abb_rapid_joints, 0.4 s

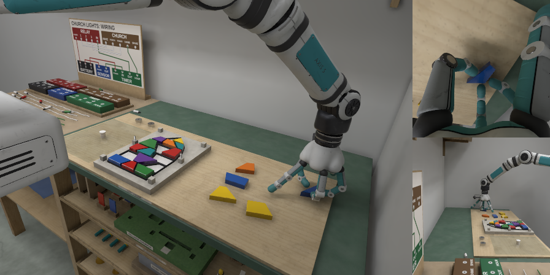R joints 32 72 57 0 52 91, 648 -363 20, 0 0 -100, -54 -84 0, 30, tips 0 -23 133, 112 -36 130, 14 19 133, -13 19 133, -109 -35 132. Torso joints 812. Base. Camera 20 -423 438, 75 49 -44, 57 -82 5
MoveAbsJ [31.7,71.7,56.6,0.0,51.7,90.7], vmax, fine, tool0;
g_MoveTo 30.1;
Set_thumb [0.0,-23.0,132.6];
Set_index [111.9,-36.5,130.0];
Set_middle [13.8,18.7,132.7];
Set_ring [-13.5,18.6,132.7];
Set_little [-109.3,-35.3,132.5];
Set_torso [812.0];
Set_base [0.0,0.0,0.0];

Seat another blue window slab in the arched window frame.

g_MoveTo 5.1;
Set_thumb [0.0,-17.4,131.5];
Set_index [111.5,-36.2,130.5];
Set_middle [10.1,14.2,131.8];
Set_ring [-10.3,13.9,131.7];
Set_little [-111.3,-35.8,130.5];
